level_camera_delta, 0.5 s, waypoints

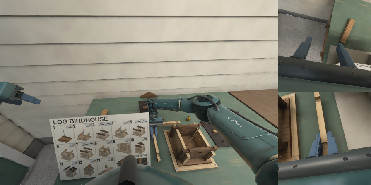R 92 570 283, 5 71 -70, -100 0 -8, 14. L -457 263 274, -3 88 47, 100 0 7, 63. Base. Head -5 38. Camera 590, 0 62 79, 100 0 0

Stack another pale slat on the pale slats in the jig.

R503485500499500500486 L500500500501500500500 B500500500
